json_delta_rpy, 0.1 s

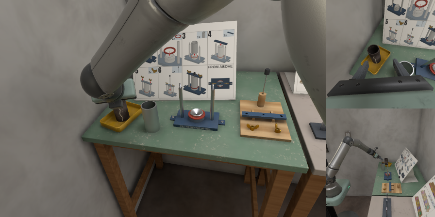R 477 532 142, 70 31 -65, 40 -92 0, 70. Camera 8 213 460, 77 30 -57, 29 -95 -11

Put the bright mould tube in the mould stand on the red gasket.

{"arm": {"position": {"x": -6.7, "y": -20.6, "z": 0.1}, "rotation": {"roll": -0.1, "pitch": 0.0, "yaw": -0.8}}}
